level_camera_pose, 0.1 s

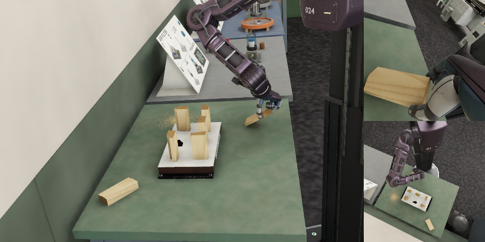R 211 648 1330, -10 99 12, 78 0 63, 27, tips 12 12 104, 12 66 106, 5 37 57, -8 34 51, -18 33 47. Base. Camera 1565, -5 44 90, 99 12 0
R553662583490599512578500563027t500500500i500500500m500500500r500500500l500500500 B500500500

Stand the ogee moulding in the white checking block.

R545655589496600507590500544012t500506500i500494500r500500499
